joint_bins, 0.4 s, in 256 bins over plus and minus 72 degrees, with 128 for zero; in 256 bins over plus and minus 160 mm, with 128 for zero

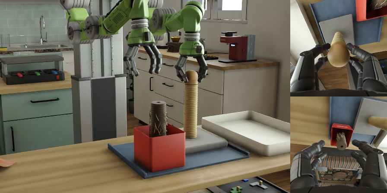R joints -4 21 67 29 127 140 36, 638 -155 336, 15 2 -99, -8 100 0, 69, tips 19 -43 147, 18 43 146, -18 42 146, -18 -43 147. L joints -12 19 80 4 134 128 -141, 592 85 281, 0 0 -100, -31 -95 0, 39, tips 20 27 147, 18 -29 146, -18 -29 146, -18 29 146. Torso joints 818. Base. Camera 1865 -860 556, -85 49 -22, 50 87 -1

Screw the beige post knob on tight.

128 128 128 128 128 128 128 141 128 128 128 128 128 128 128 128 128 128 128 128 128 126 120 145 121 138 196 104 127 132 128 128 125 128 128 125 128 128 131 128 128 128 128 128
